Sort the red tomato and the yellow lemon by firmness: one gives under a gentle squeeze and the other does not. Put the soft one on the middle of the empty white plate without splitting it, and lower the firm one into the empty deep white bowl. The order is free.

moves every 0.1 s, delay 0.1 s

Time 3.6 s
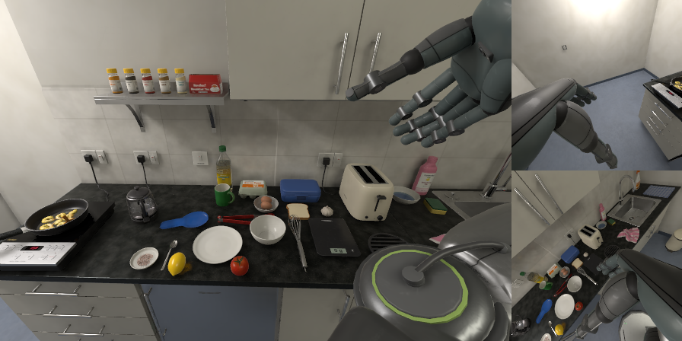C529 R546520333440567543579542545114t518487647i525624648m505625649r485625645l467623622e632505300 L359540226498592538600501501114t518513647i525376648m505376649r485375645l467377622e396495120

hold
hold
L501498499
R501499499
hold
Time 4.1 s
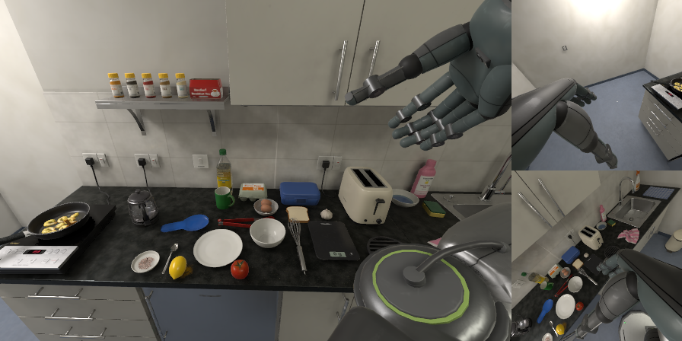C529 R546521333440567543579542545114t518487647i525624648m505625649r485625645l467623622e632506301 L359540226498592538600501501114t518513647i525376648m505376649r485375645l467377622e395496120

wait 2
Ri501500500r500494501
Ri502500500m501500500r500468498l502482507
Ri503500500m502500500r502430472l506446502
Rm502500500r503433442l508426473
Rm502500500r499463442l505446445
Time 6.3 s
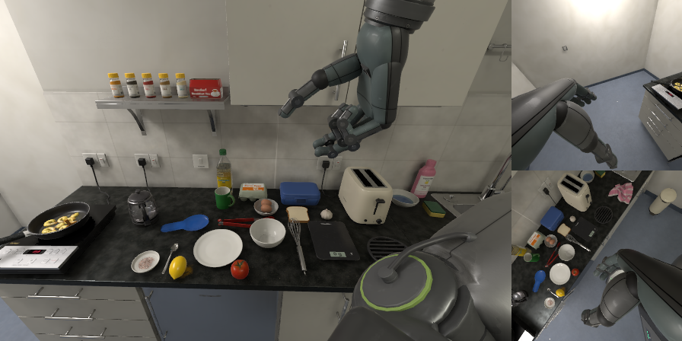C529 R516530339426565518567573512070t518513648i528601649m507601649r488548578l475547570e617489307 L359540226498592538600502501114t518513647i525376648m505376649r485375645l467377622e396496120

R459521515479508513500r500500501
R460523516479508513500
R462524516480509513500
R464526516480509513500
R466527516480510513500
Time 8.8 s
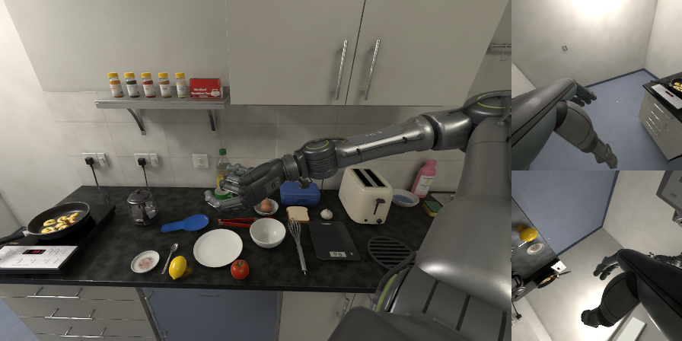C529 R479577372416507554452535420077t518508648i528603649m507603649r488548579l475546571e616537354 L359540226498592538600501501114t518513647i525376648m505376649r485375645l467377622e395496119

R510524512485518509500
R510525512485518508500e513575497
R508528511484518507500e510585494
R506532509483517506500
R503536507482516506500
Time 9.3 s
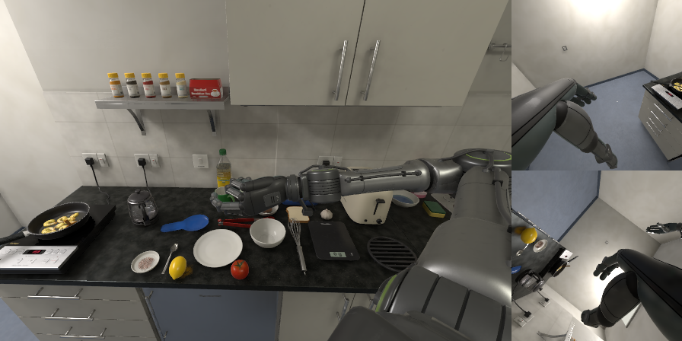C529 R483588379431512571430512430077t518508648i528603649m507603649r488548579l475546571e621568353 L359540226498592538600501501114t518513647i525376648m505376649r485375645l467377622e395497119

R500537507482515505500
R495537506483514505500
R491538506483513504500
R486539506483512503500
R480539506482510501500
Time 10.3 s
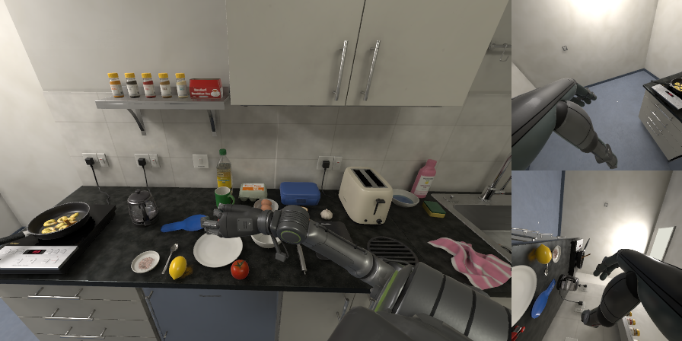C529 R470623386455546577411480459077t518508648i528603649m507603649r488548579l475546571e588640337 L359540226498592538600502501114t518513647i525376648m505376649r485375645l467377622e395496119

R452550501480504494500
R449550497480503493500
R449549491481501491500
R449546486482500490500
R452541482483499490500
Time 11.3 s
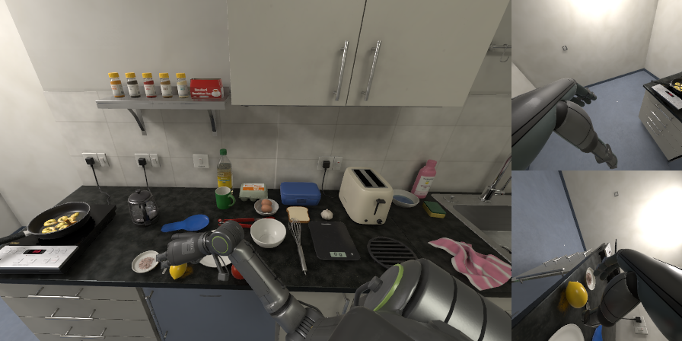C529 R436656377470581550406485468077t518508648i528603649m507603649r488548579l475546571e534659321 L359541226498592538600501501114t518513647i525376648m505376649r485375645l467377622e396497119

R498502497
hold
hold
hold
hold
hold
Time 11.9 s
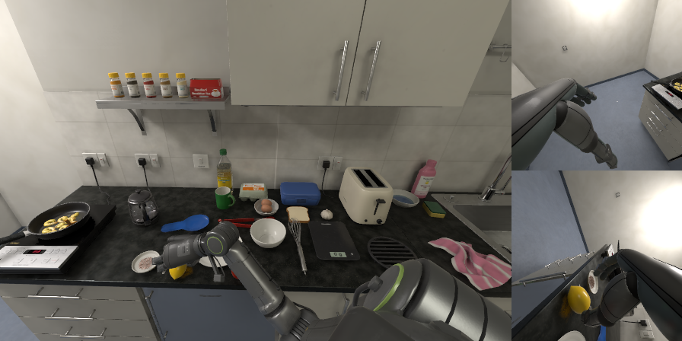C529 R435657376471582549406486468077t518508648i528603649m507603649r488548579l475546571e532659321 L359540226498592538600501501114t518513647i525376648m505376649r485375645l467377622e396497119

R502499500
R503498500
hold
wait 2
R499508505m500499500
R496516510t500504500i500496500m500495500
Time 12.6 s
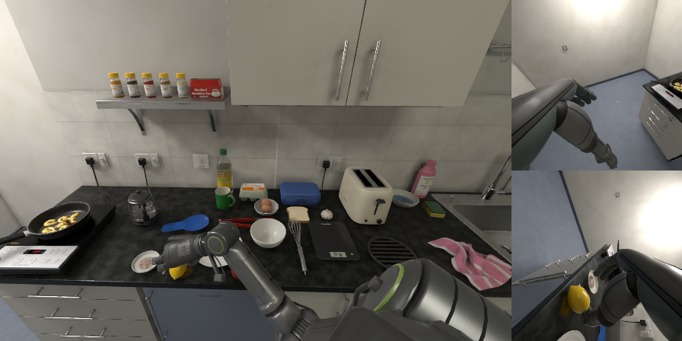C529 R435657376471582549406486468077t518508648i528603649m507603649r488548579l475546571e532659321 L359540226498592538600501501114t518513647i525376648m505376649r485375645l467377622e396497119

R492526516499500500500
R490532519t500504500i500496500
R489533519t500504500m500498500
R490530518500500501500t500513499i500494500m500493499r500500497l500501498
R493524514t500501500i500499500m501500500r500499500l500501500
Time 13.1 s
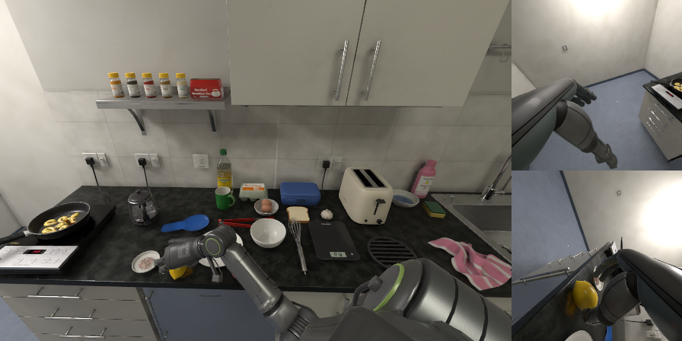C529 R431668382471583548406486468066t518514648i528598649m507598649r488548579l475546571e531659322 L359540226498592538600501501114t518513647i525376648m505376649r485375645l467377622e396497119

R496517510i500501500m500502500r500500501l500500501
R498510506
hold
hold
Rl500500499
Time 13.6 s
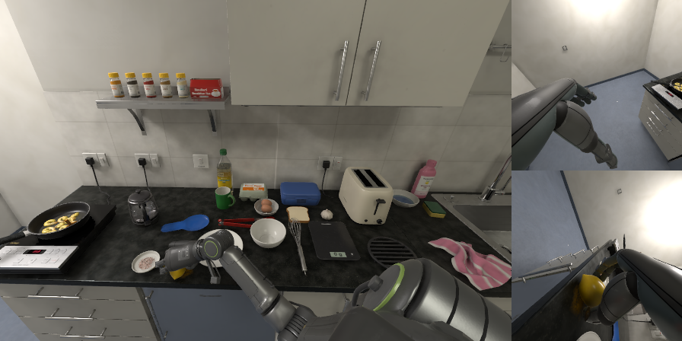C529 R429673386470582549406485468066t518514648i528598649m507598649r488548579l475547571e531658322 L359540226498592538600501501114t518513647i525376648m505376649r485375645l467377622e396497119

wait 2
Rt500503500i500497500m500497500
Rt500507500i500493500m500493500
Rt500505500i500490500m500490500
Rt500504500i500495500m500495500
Rt500499500i500499500m500499500
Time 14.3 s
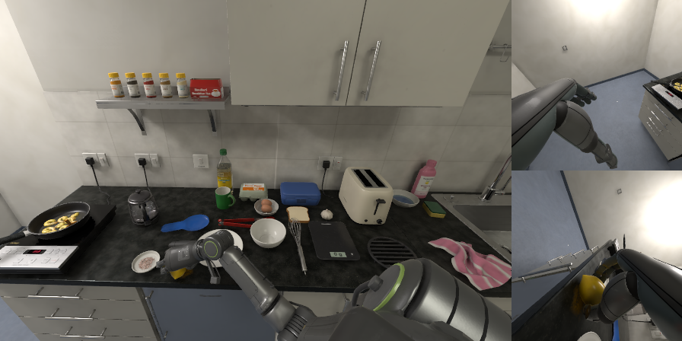C529 R429674386470582549406485468054t518519648i528591650m507590649r488548579l474547571e531658322 L359540226498592538600501501114t518513647i525376648m505376649r485375645l467377622e396497119

Rt500503500r500500498l501500499
Rr500500497l501500498
Ri500498500m500499500r500500497
Ri500496500r500500497l500501498
Rt501503500
Rt501503499m500499500
Rt501504499
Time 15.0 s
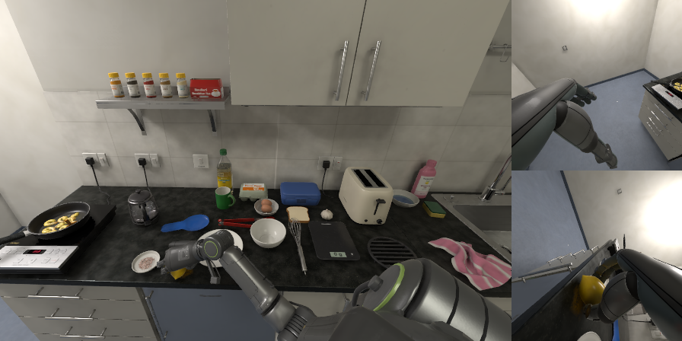C529 R429674386470582549406485468053t518519648i529591650m507589649r488548575l475547568e531658322 L359540226498592538600501501114t518513647i525376648m505376649r485375645l467377622e396497119

hold
Rt501507499i499495499m500498499r500501499l500500499
Rt501509499i499494499m500497499r500501497l500501497
hold
Rr500500497l501501497
Rr500501497l500501497
Rr499501497
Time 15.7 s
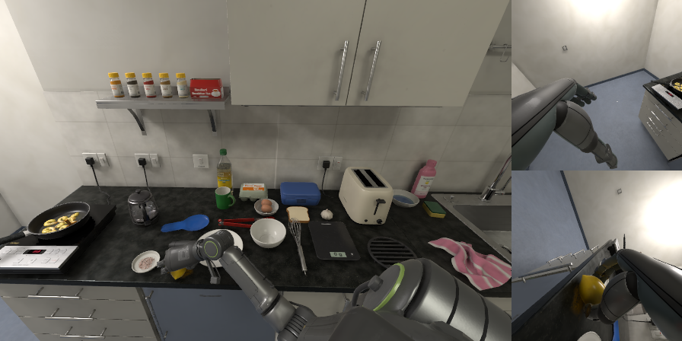C529 R429674386470582549406485468050t518521648i528591650m507588648r489549571l475549564e531658322 L359540226498592538600501501114t518513647i525376648m505376649r485375645l467377622e396497119

hold
Ri499494499r499501498l500500498
hold
R502495500t501509499m500497500r500501498
R502487500500501500500t501510499r500501499
R506478502500503500500i500494499r500501499
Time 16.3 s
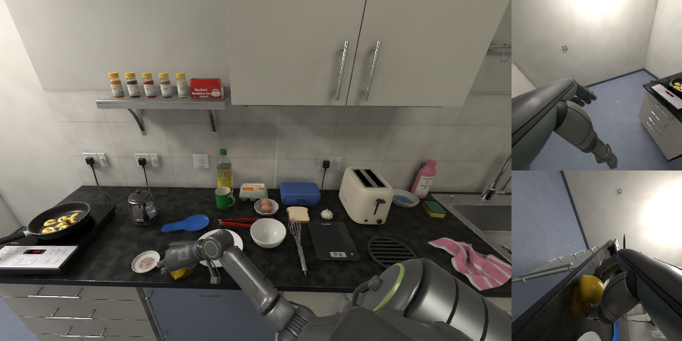C529 R429673386471582549406485469050t518521648i528590649m507587649r488551567l474549561e531658322 L359540226498592538600501501114t518513647i525376648m505376649r485375645l467377622e396497119

R513469505500505500500
R525466510499509500500
R537465515499512500500
R548469520499515500500
R556473524499517500500
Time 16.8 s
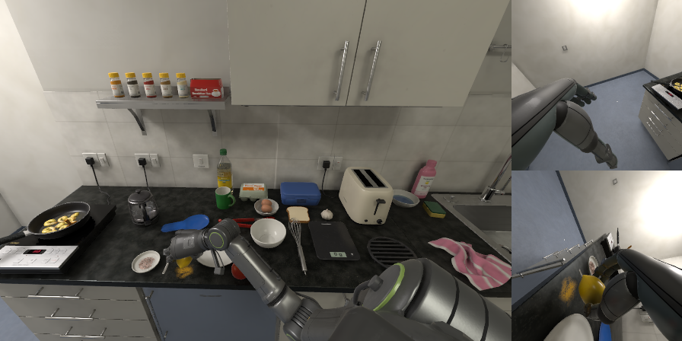C529 R438662389476583551404485478050t518521648i529590649m508587649r488551567l474549561e535657327 L359541226498592538600501501114t518513647i525376648m505376649r485375645l467377622e396497119

R560479526498518500500
R561482527498519500500
R562486528497520499500
R562487528495521499500
R562489528491521499500
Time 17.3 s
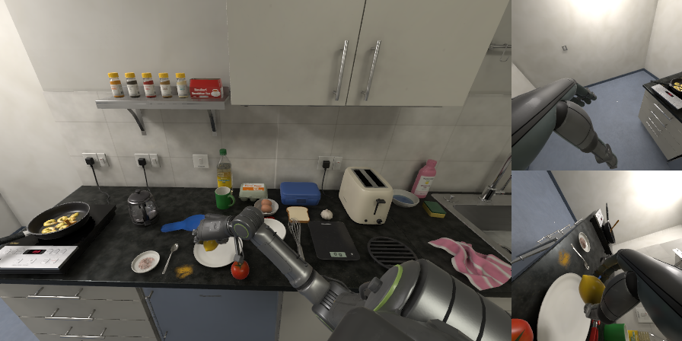C529 R464654401491585552401485507050t518521648i529590649m508587649r488551567l474549561e559650337 L359540226498592538600501501114t518513647i525376648m505376649r485375645l467377622e395497119

R561491529489520499500
R561493529487520499500
R562495529486519500500
R562496529486519501500
R562497529486518501500
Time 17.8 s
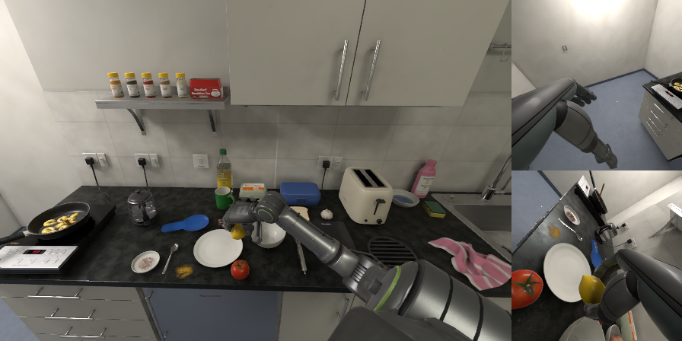C529 R489652412503593537407489536050t518521648i529590649m508587649r488551567l474549561e581633348 L359540226498592538600501501114t518513647i525376648m505376649r485375645l467377622e395497119

R559500527487516501500
R554501525490514501500
R545504520492511502500
R534506515495508502500
R523506509496505501500
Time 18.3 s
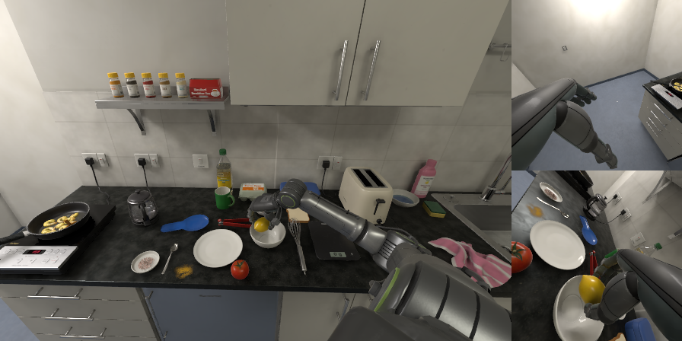C529 R508653421507597522415494553050t518521648i529590649m508587649r488551567l474549561e595620352 L359540226498592538600501501114t518513647i525376648m505376649r485375645l467377622e395497119

R512504505
hold
hold
hold
hold
hold
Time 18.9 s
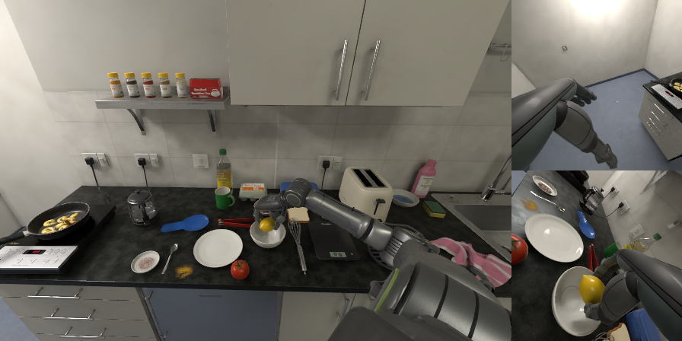C529 R512655423507598519417495556050t518521648i529590649m508587649r488551567l474549561e599616352 L359540226498592538600501501114t518513647i525376648m505376649r485375645l467377622e395497119

hold
R500498498
R500498497
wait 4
R500506499
R499514500
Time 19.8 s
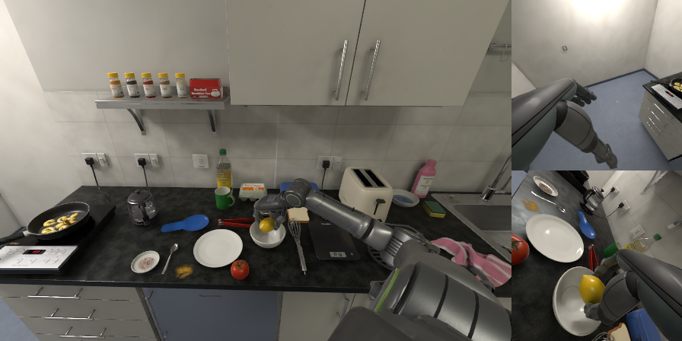C529 R512655422507598519417495555050t518521648i529590649m508587649r488551567l474549561e599617352 L359540226498592538600501501114t518513647i525376648m505376649r485375645l467377622e395497119

R499523500
R499528500
R500529499
R500527499
R500521499501500501500
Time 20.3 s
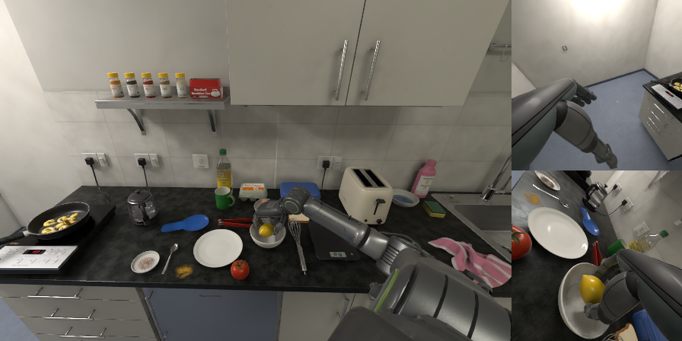C529 R511665423507598519417495556050t518521648i529590649m508587649r488551567l474549561e596624348 L359540226498592538600501501114t518513647i525376648m505376649r485375645l467377622e395497119

R500515499
R500509498
hold
hold
R501499499
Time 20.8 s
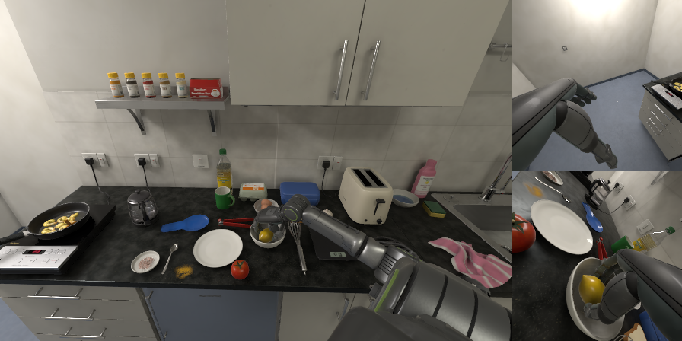C529 R511670423506598520417494555050t518521648i529590649m508587649r488551567l474549561e595627346 L359540226498592538600501501114t518513647i525376648m505376649r485375645l467377622e395497119

hold
Rt502509499i498493499m500497499
hold
hold
Rt500505500i500497500m500499500
Rt499500500i501500500m500501500
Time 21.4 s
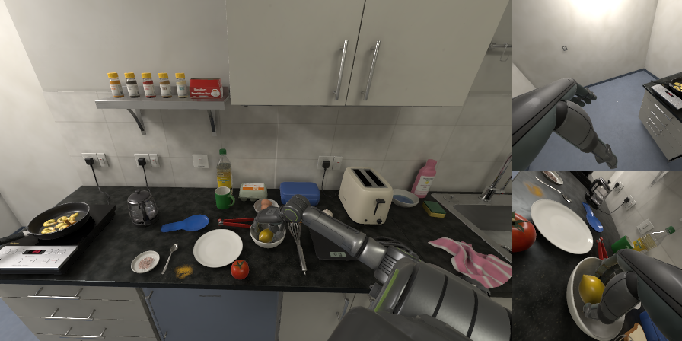C529 R511670423506598520417494555050t519521648i528590649m507587649r488551567l474549561e595627346 L359540226498592538600501501114t518513647i525376648m505376649r485375645l467377622e395497119

Rt499500500i501501500
Rt500499500m500501500
Ri500501500m500501500
Rt500499500m500502500
Rt500496500i500504500m500504500
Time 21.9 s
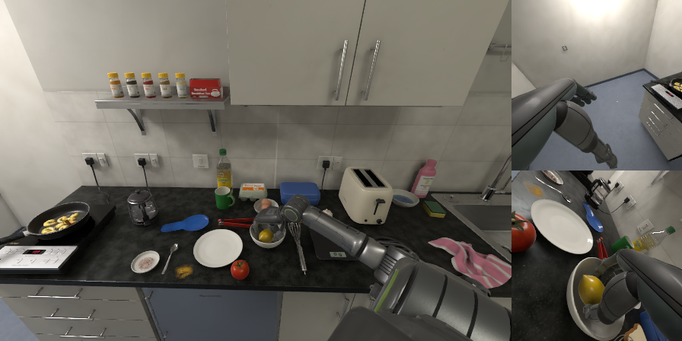C529 R511670423506598520417494555053t519519648i529592649m508588649r488551567l474549561e595627346 L359540226498592538600501501114t518513647i525376648m505376649r485375645l467377622e395497119

Rt500497500i500503500r500500501
Ri500501500m500504500r500499502l500499502
Rr500500504
Rr500500504l501498506
R500498499r500500504
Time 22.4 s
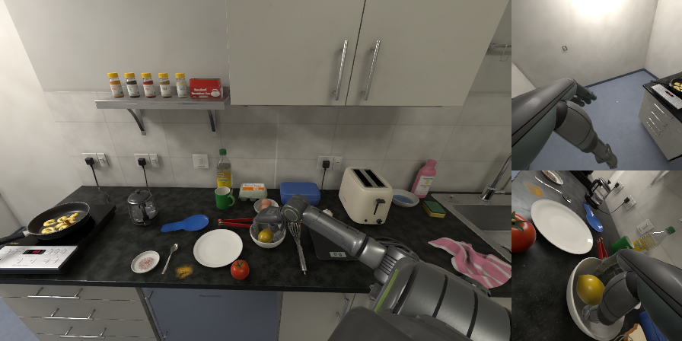C529 R511670423506598520417494555060t519516648i529595649m508594649r488550570l473548563e595627346 L359540226498592538600501501114t518513647i525376648m505376649r485375645l467377622e395497119

Rt500501500l501499504
R500497499r500499502
R501494498r500499502l501500502
R501488497500500499500t499500500
R500479495499501500500r500500502l500500502
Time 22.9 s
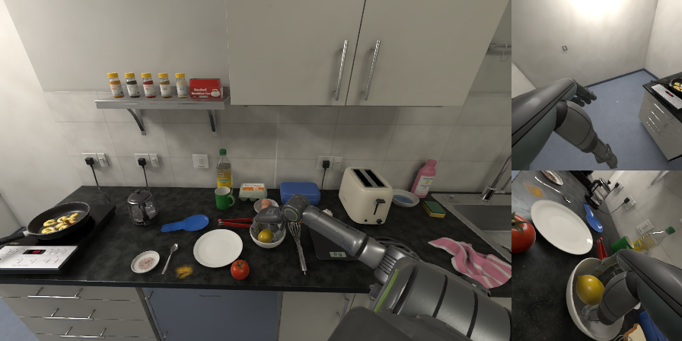C529 R511669423506598520417494555060t519517648i529594649m508594649r488550574l475547568e596626346 L359540226498592538600501501114t518513647i525376648m505376649r485375645l467377622e395497119

R499470493499503502500r500500502l500500502
R498468488499507505500
R496471481498511509500r500499502
R494478474497515511500
R493483471497517513500
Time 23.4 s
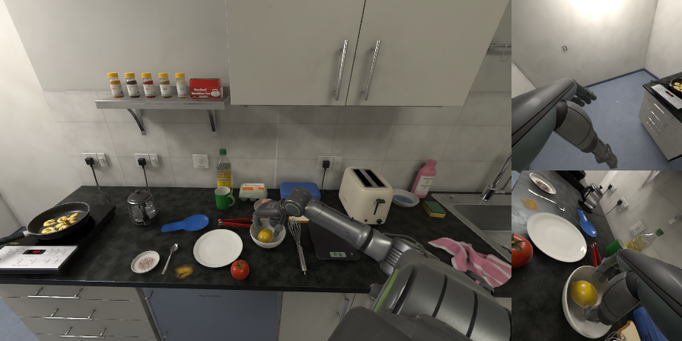C529 R510660419504598518421492561060t518517648i529594649m508594649r488549577l474547570e600621348 L359540226498592538600501501114t518513647i525376648m505376649r485375645l467377622e395497119

R493488470497518514500r500499501
R494491470497518514500
R493494470497519514500
R493495471497519514500
R493496472497519514500
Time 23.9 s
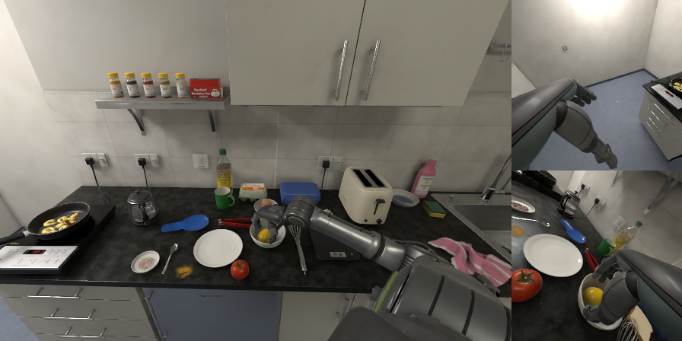C529 R506655407488598515443481580060t518517648i529594649m508594649r488548578l474547570e604625341 L359540226498592538600501501114t518513647i525376648m505376649r485375645l467377622e395497119

R494496472497519514500
R494497472497519515500
R494498471497519515500
R493498471497518514500
R492498471497518514500
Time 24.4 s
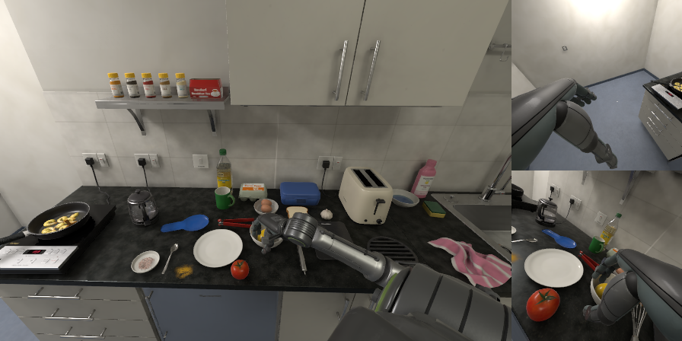C529 R503654396472595516471475593060t518517648i529594649m508594649r488548578l474547570e602635330 L359540226498592538600501501114t518513647i525376648m505376649r485375645l467377622e395497119

R491499470497518514500
R491500469497518514500
R491502470497517513500
R491503471498516511500
R491505476498513509500
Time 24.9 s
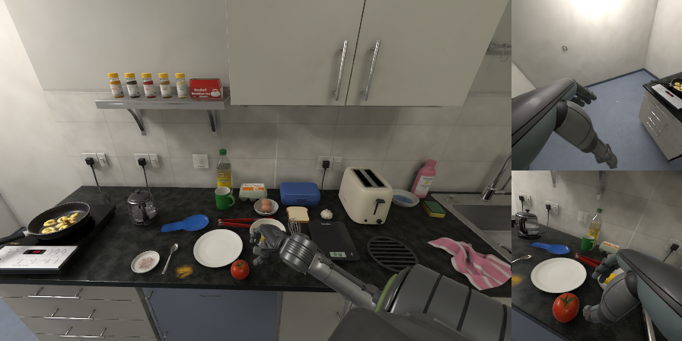C529 R499654384459589521499477597060t518517648i529594649m508594649r488548578l474547570e591651313 L359540226498592538600501501114t518513647i525376648m505376649r485375645l467377622e395497119

R491507482498511507500
R493507488499507505500
R496505494499504503500
R499502497
hold
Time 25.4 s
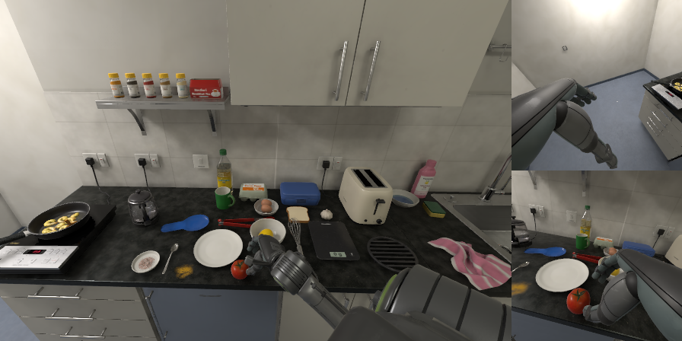C529 R496656379455586525513479597060t518517648i529594649m508594649r488548578l474547570e582659302 L359541226498592538600501501114t518513647i525376648m505376649r485375645l467377622e396497120

hold
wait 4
R501500501
hold
hold
hold
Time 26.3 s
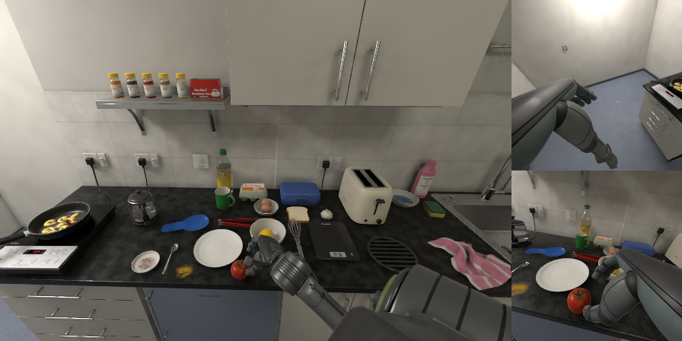C529 R495656379455586525513479597060t518517648i529594649m508594649r488548578l474547570e582659302 L359540226498592538600501501114t518513647i525376648m505376649r485375645l467377622e395497120

hold
R497508502t500497500i500503500m500504500
R493516505501500501500t500493500i500507500m500507500
R488527508
R484532509m500504500
R483533509
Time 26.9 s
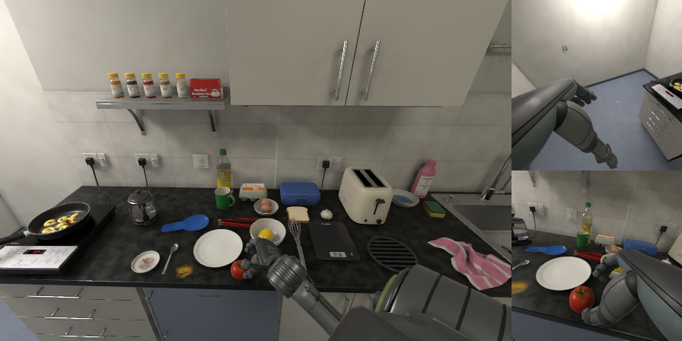C529 R493662381454585525513479597072t518511648i529601649m508601649r488548578l474547570e579661299 L359540226498592538600501501114t518513647i525376648m505376649r485375645l467377622e395497120

R484531508
R488524507
R492518505
R496510503
hold
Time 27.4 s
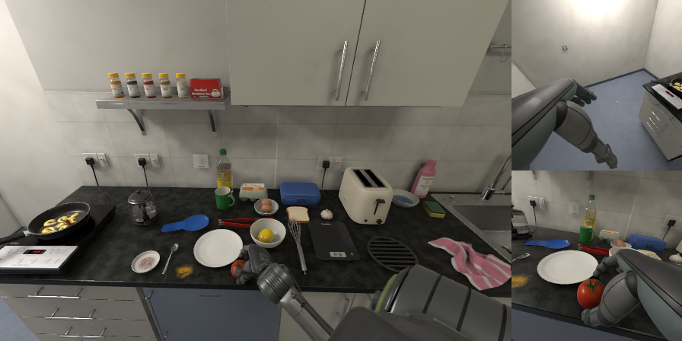C529 R487672384454585525513479597074t518510648i529601649m508602649r488548578l474547570e571664294 L359541226498592538600501501114t518513647i525376648m505376649r485375645l467377622e396497120

hold
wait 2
Rt500504500i500497500m500497500
Rt500507500i500494500m500493500
Rt500505500i500491500m500490500
Rt500504500i500495500m500495500
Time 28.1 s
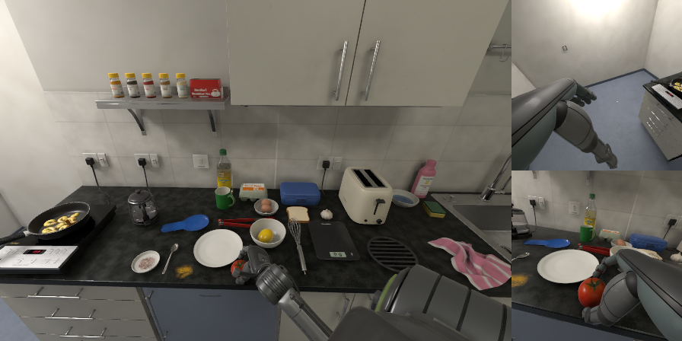C529 R487673384454585525513479597063t518515648i529595649m508596649r488548578l474547570e570665293 L359540226498592538600501501114t518513647i525376648m505376649r485375645l467377622e395497120

Rt500504500i500496500m500495500
Rt500504500
hold
Rt500505500m500497500
Rt500502500m500498500
Rt500503499r500500498l501500499
Rr500501497l501500498
Ri499497499
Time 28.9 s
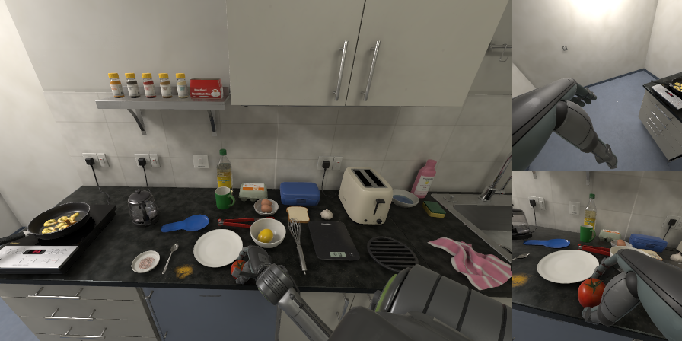C529 R487673384454585525513478597062t517514648i529593650m508594649r488548577l475547569e570665293 L359540226498592538600501501114t518513647i525376648m505376649r485375645l467377622e395497120

Rr500500498l500500498
hold
Rr500500499
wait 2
Rt501508500i500496500m500496499r500501499l500501499
Rt501509500i500495500m500495499r500500497l501501497
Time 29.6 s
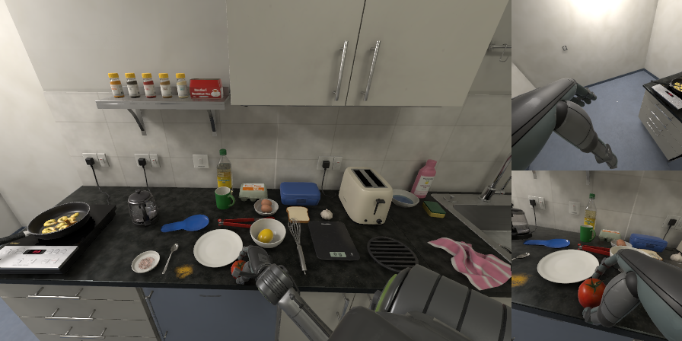C529 R487673384454585525513478597061t517514648i528593649m508594649r488548574l475547567e570665293 L359540226498592538600501501114t518513647i525376648m505376649r485375645l467377622e395497120

Rt501509500r500500497
Rt501509499r500500497l501501497
Ri499495499r500501497l500501497
Rr500501497
Rm500495499r499501497l500501498
Rt501509500l500501498
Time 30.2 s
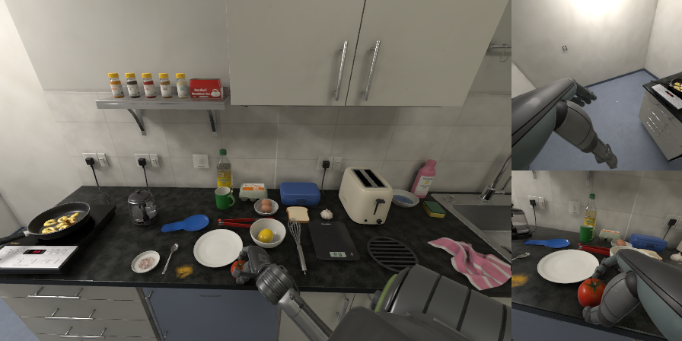C529 R487673384454585525513478597060t518515648i528592649m508593649r488549569l475549562e570665293 L359540226498592538600501501114t518513647i525376648m505376649r485375645l467377622e395497120

Rr499501498
R501495500r500502499
R501488500t501508500
R497480505m500496499r500501501l500500501
R490474513500501501500i500496500r500500501l500499501
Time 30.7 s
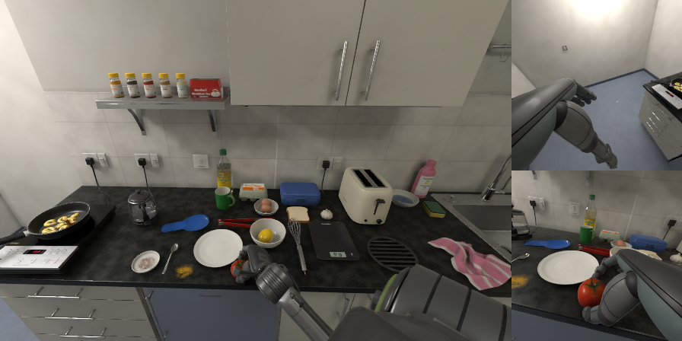C529 R486671384454585525513479597060t518514648i528592649m508592649r488551567l474550561e570664295 L359540226498592538600501501114t518513647i525376648m505376649r485375645l467377622e395497120

R481473524501501502500t500508499r500499501
R471475536501501502500m500497500r500499501l501499501
R465481544501501502500
R461487548501501502500l501500501
R462494547502501502500t501507500r500500501
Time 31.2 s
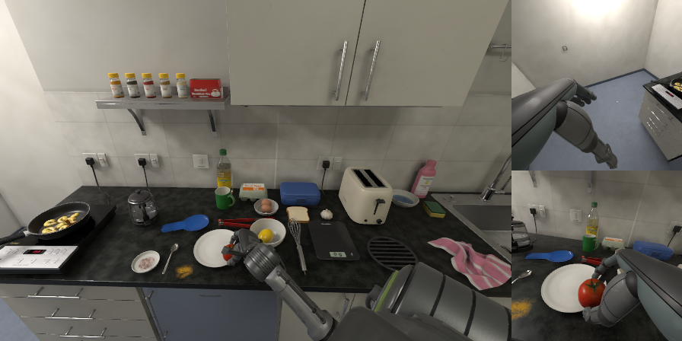C529 R475662398452584526515478596060t517514648i529592649m508593649r488550569l474549562e560662312 L359540226498592538600501501114t518513647i525376648m505376649r485375645l467377622e396497119

R465499543502501502500
R472504535502501502500
R479509526501501502500l500500501
R487510516
R494507508
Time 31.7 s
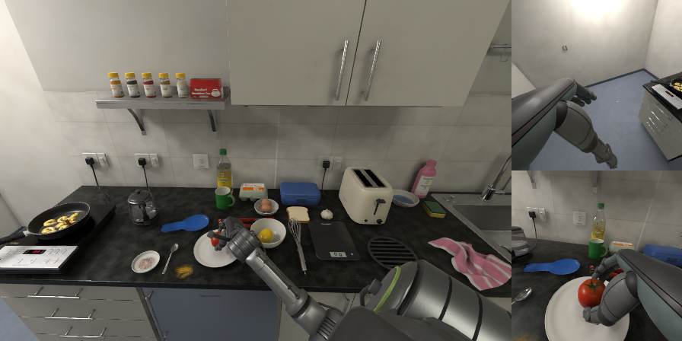C529 R464664411451582528516477596060t517514648i529591649m508592649r488550570l474549563e550659321 L359540226498592538600501501114t518513647i525376648m505376649r485375645l467377622e396497119

hold
hold
hold
R501505500
R500510500
R500515500
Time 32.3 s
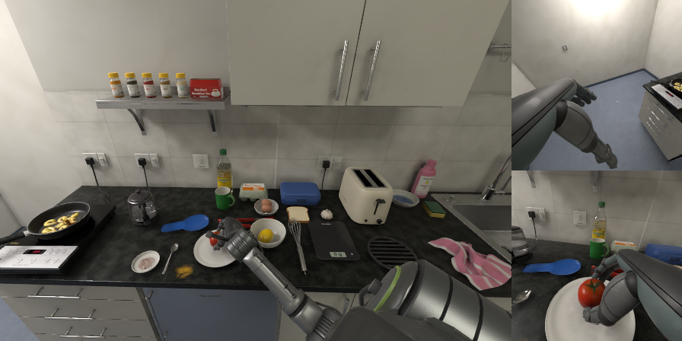C529 R463665412450582528517477596060t517514648i529591649m508592649r488550570l474549564e548659321 L359540226498592538600501501114t518513647i525376648m505376649r485375645l467377622e395497119

R500515500
R501513500
R501509500
R502505500
hold
